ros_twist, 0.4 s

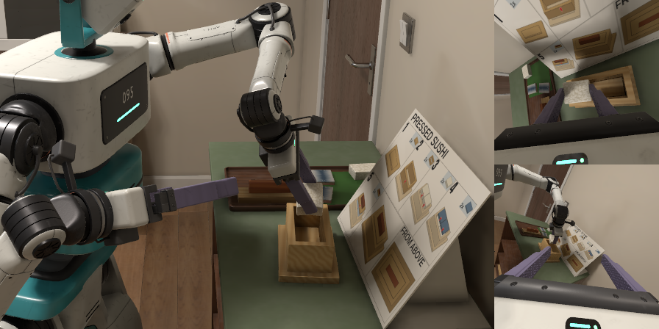R 356 -250 1151, 50 86 -14, 82 -41 40, 128. L 456 178 969, 31 48 -82, 20 -88 -43, 63. Base. Camera 655 -1166 1605, -22 89 -39, 97 25 3

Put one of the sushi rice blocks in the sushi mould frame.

right_twist: {linear: {x: 0.000, y: 0.000, z: 0.000}, angular: {x: 0.00, y: 0.00, z: 0.00}}
right_gripper: {position: 0.128}
left_twist: {linear: {x: 0.000, y: -0.001, z: -0.105}, angular: {x: 0.02, y: -0.01, z: 0.00}}
left_gripper: {position: 0.062}
cmd_vel: {linear: {x: 0.000, y: 0.000}, angular: {z: 0.000}}
